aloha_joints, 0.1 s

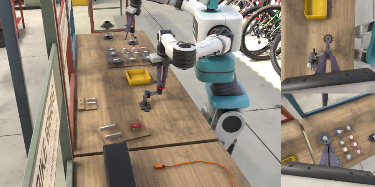R joints 102 68 -83 94 -99 94 -136, 526 -443 215, 32 -13 -94, -35 -94 2, 4. L joints 95 56 -92 138 -89 78 13, 320 146 98, 7 -19 -98, -93 -36 0, 16. Torso joints 373. Base. Camera 346 1775 799, 4 -91 -42, -100 -4 -2
[1.665, 0.981, -1.611, 2.407, -1.550, 1.362, 0.222, 0.12, 1.774, 1.188, -1.448, 1.641, -1.736, 1.640, -2.369, 0.03, 0.373, 0.000, 0.000, 0.000]

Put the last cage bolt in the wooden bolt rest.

[1.620, 1.002, -1.579, 2.328, -1.449, 1.356, -0.326, 0.12, 1.772, 1.188, -1.449, 1.640, -1.737, 1.637, -2.369, 0.00, 0.373, 0.000, 0.000, 0.000]
